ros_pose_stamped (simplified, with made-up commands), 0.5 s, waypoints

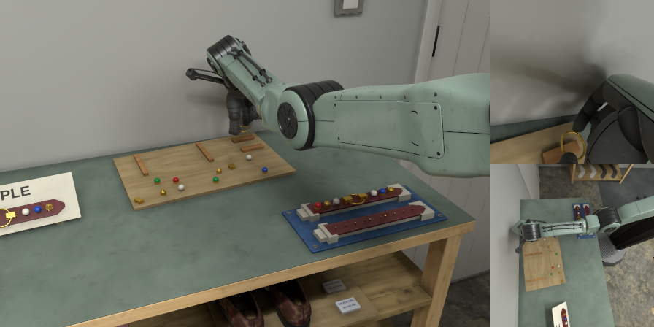R 854 -275 887, 0 0 -100, 43 -90 0, 18, tips 22 30 129, 23 81 131, 8 52 83, -13 49 74. Base. Camera -10 431 1393, 68 -56 -48, -64 -77 -1
pose: {position: {x: 0.8544, y: -0.2745, z: 0.8874}, orientation: {x: -0.975, y: -0.221, z: -0.002, w: 0.000}}
gripper: {position: 0.0179}
thumb: {thumb_x: 0.0221, thumb_y: 0.0298, thumb_z: 0.1288}
index: {index_x: 0.0228, index_y: 0.0813, index_z: 0.1309}
middle: {middle_x: 0.0083, middle_y: 0.0523, middle_z: 0.0826}
ring: {ring_x: -0.0133, ring_y: 0.0493, ring_z: 0.0737}
base: {forward: 0.0000, left: 0.0000, turn_left: 0.000}

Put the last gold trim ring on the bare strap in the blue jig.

pose: {position: {x: 0.8510, y: -0.2739, z: 0.9526}, orientation: {x: -0.973, y: -0.229, z: -0.001, w: 0.001}}
gripper: {position: 0.0149}
thumb: {thumb_x: 0.0220, thumb_y: 0.0313, thumb_z: 0.1277}
index: {index_x: 0.0229, index_y: 0.0781, index_z: 0.1298}
middle: {middle_x: 0.0084, middle_y: 0.0523, middle_z: 0.0825}
ring: {ring_x: -0.0133, ring_y: 0.0493, ring_z: 0.0736}
base: {forward: 0.0001, left: 0.0000, turn_left: 0.000}
